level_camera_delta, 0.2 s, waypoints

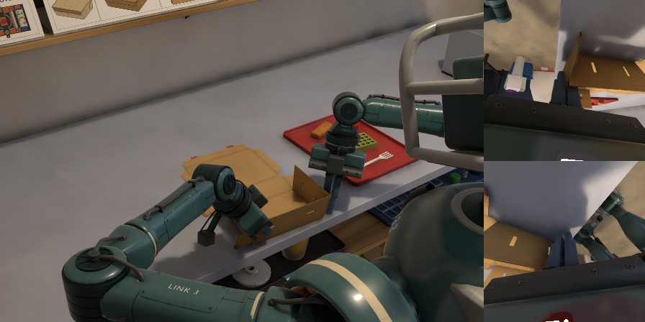R 189 767 1010, -14 95 -29, 96 6 -29, 4. L 47 749 903, 45 80 39, -51 -13 85, 1. Base. Camera 789, 0 55 84, 100 0 0

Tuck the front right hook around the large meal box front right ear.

R508505503498530494496 L491503502501495502499 B500500500
